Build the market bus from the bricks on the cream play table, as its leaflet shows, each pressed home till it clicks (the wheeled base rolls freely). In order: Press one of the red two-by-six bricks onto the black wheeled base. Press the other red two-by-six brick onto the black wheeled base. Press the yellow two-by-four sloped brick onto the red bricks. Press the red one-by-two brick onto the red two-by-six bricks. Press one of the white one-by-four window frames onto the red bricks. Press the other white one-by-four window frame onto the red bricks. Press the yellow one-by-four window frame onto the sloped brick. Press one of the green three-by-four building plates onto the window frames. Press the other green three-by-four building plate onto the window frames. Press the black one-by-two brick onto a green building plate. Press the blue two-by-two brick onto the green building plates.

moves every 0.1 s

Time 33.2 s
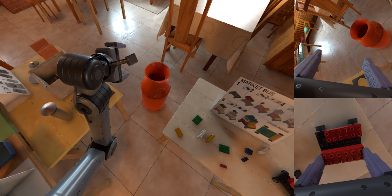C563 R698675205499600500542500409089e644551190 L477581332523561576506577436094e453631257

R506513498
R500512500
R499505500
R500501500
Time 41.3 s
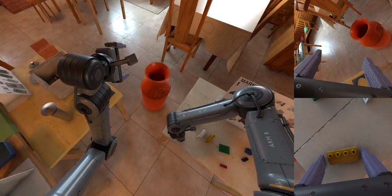C563 R554697282530595512537500407080e588584288 L477581332523561576506577436094e453631257

hold
hold
R500500500500500500460
R500500500500500500490
R500500500500500500490
R500500500500500500490
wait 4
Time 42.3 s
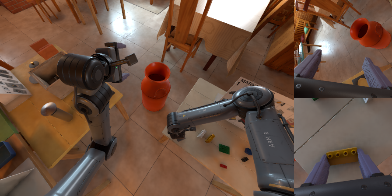C563 R554698282530595512537500407063e588585288 L477581332523561576506577436094e453631257

R500488500500502500500
R502476499500506500500
R514472494500510500500e517479498
R527474488500514500500
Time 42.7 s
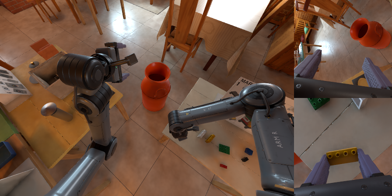C563 R557689280530595510529501404063e592579288 L477581332523561576506577436094e453631257

R539483483499515500500
R545492480499513499500
R548496479500513499500
R548497480500513500500e547491467
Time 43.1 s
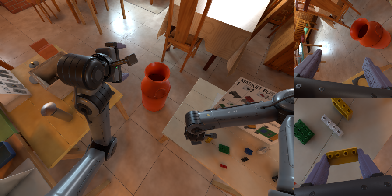C563 R576684272532595503507500400063e611574278 L477581332523561576506577436094e453631257

R548497479500513500500e546489463
R548497479500513500500e545494454
R547497479500513500500e548501442
R547497479500513500500e543505434
